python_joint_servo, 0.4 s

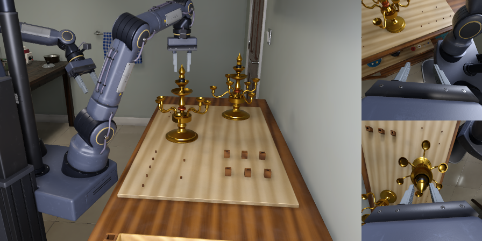R joints 23 8 18 70 -23 100 142, 407 -384 306, 0 0 -100, -47 88 0, 40. L joints 0 10 40 111 11 59 111, 290 -37 222, -13 -56 -82, -97 24 0, 60. Torso joints 504. Base. Camera -794 -830 581, 87 33 -36, 35 -94 0
right.servo_j([0.397, 0.134, 0.315, 1.217, -0.395, 1.746, 2.481])
right.gripper.move(0.040)
left.servo_j([-0.006, 0.168, 0.693, 1.934, 0.198, 1.032, 1.945])
left.gripper.move(0.060)
torso.move(0.504)
base.move(0.000, 0.000, 0.000)

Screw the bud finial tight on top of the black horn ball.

right.servo_j([0.369, 0.009, 0.324, 1.233, -0.334, 1.816, 2.498])
left.servo_j([-0.007, 0.167, 0.693, 1.935, 0.198, 1.032, 1.946])
base.move(0.000, 0.000, 0.001)
